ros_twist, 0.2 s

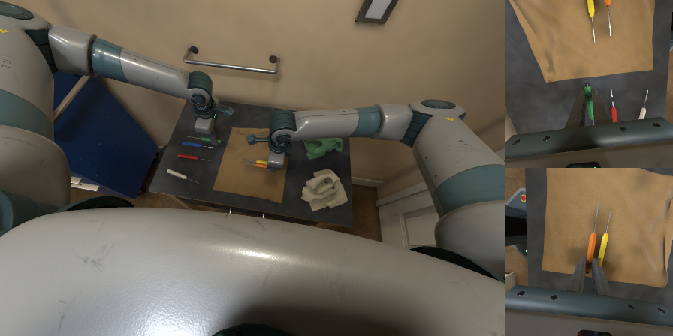R 427 -23 808, 0 0 -100, 100 -2 0, 14. L 500 220 832, 0 0 -100, -100 3 0, 14. Base. Camera 115 11 1471, 41 6 -91, 15 -99 0

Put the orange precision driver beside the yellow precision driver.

right_twist: {linear: {x: 0.002, y: -0.001, z: -0.075}, angular: {x: 0.00, y: 0.00, z: 0.00}}
right_gripper: {position: 0.000}
left_twist: {linear: {x: 0.000, y: 0.000, z: 0.000}, angular: {x: 0.00, y: 0.00, z: 0.00}}
left_gripper: {position: 0.000}
cmd_vel: {linear: {x: 0.000, y: 0.000}, angular: {z: 0.00}}
